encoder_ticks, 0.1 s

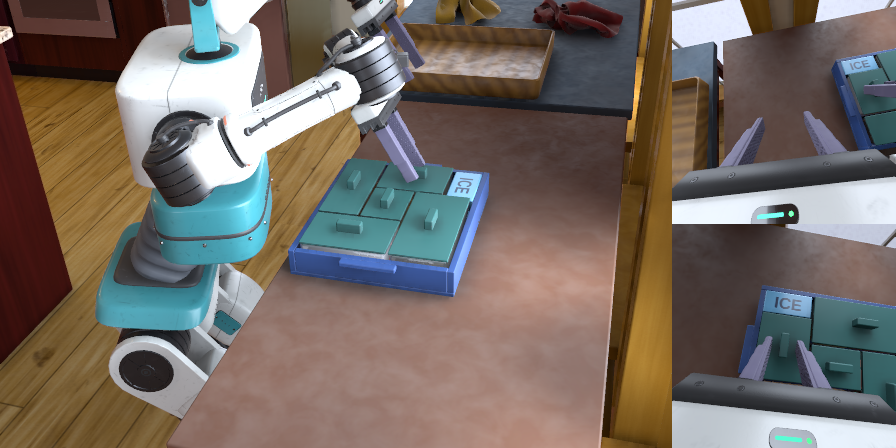R joints 111 -9 -100 98 -95 90 123, 409 76 80, 46 -15 -88, -31 -95 0, 44. L joints 64 93 -40 127 -83 76 17, 426 345 172, 52 -20 -83, -35 -94 1, 73. Torso joints 247. Base. Camera 323 -1321 839, -4 85 -53, 100 1 -6
3316,1946,911,3159,971,3074,3448,44,2777,3101,1597,3489,1101,2916,2238,73,247,0,0,2048

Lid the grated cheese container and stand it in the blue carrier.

3319,1947,914,3158,974,3076,3446,44,2777,3101,1597,3489,1102,2915,2238,73,247,0,0,2048
